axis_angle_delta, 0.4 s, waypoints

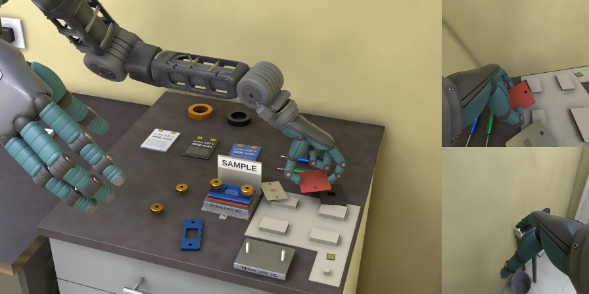R 571 -60 1243, 46 52 -72, 81 -58 10, 96, tips 15 -12 123, 21 106 124, 4 106 125, -13 107 122. L 466 527 838, 20 -20 -96, -77 -64 -3, 33, tips 16 -14 112, 15 -79 114, 6 -45 63, -11 -42 56. Base. Camera 966 -362 1547, -54 65 -53, 77 64 -1

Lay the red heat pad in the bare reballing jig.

left position: 0.5 -3.4 3.7; rotation: 0.65 -0.18 -0.74 18.2; gripper: 1.8; thumb: 0.1 -0.7 -0.1; index: 0.1 0.6 -0.1; middle: 0.0 0.0 0.0; ring: 0.0 0.0 0.0
base: 0.0 0.0 0.0
